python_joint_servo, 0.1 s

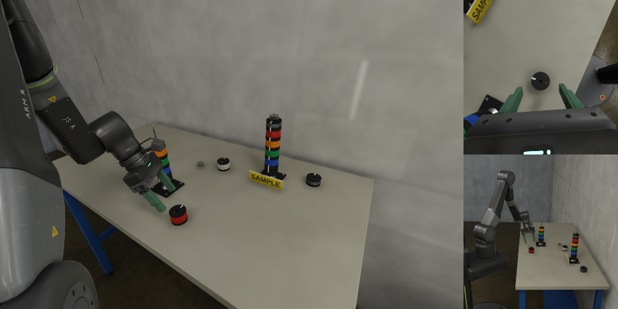R joints -14 41 110 -33 45 141, 452 -47 88, -7 -42 -91, -99 17 0, 75. Torso joints 473. Camera -37 -194 481, 87 -8 -49, -11 -99 -4
arm.servo_j([-0.247, 0.710, 1.920, -0.578, 0.788, 2.458])
arm.gripper.move(0.075)
torso.move(0.473)

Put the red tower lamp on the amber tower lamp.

arm.servo_j([-0.242, 0.724, 1.922, -0.590, 0.774, 2.467])
